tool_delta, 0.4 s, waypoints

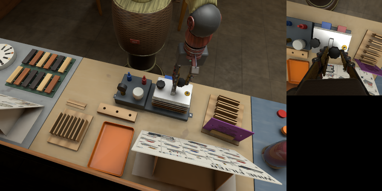R 163 572 402, -1 100 1, 100 1 -2, 36. Base. Camera 785, 1 87 50, 100 -2 0

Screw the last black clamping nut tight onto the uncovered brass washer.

R492548524499500492464
